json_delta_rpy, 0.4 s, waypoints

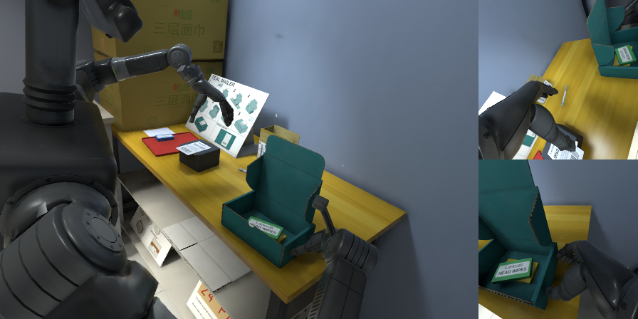R 549 -84 50, -20 65 -73, 97 24 -5, 64, tips 15 8 124, 21 87 125, 4 86 125, -12 87 121, -27 90 109. L 475 374 222, 0 -1 -100, -92 39 0, 96, tips 15 15 122, 20 -104 125, 4 -109 124, -12 -110 120, -28 -107 100. Base. Camera 93 -500 549, 45 78 -43, 88 -46 10

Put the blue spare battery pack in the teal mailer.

{"right": {"position": {"x": -0.3, "y": 0.3, "z": 0.3}, "rotation": {"roll": 0.1, "pitch": 0.0, "yaw": 0.0}, "grip": 0.66, "thumb": {"thumb_x": -0.1, "thumb_y": -0.1, "thumb_z": 0.0}, "index": {"index_x": 0.1, "index_y": 0.0, "index_z": 0.0}, "middle": {"middle_x": 0.0, "middle_y": 0.2, "middle_z": 0.0}, "ring": {"ring_x": 0.0, "ring_y": 0.7, "ring_z": -0.1}}, "left": {"position": {"x": -7.1, "y": 152.1, "z": -27.1}, "rotation": {"roll": 0.7, "pitch": 0.1, "yaw": 10.5}, "thumb": {"thumb_x": 0.1, "thumb_y": -0.1, "thumb_z": 0.0}, "index": {"index_x": 0.2, "index_y": -3.9, "index_z": -1.9}, "middle": {"middle_x": 0.0, "middle_y": -0.2, "middle_z": 0.0}, "ring": {"ring_x": 0.1, "ring_y": 0.1, "ring_z": 0.2}, "little": {"little_x": 0.0, "little_y": 0.7, "little_z": 0.1}}, "base": {"forward": 0.1, "left": -0.1, "turn_left": 0.0}}
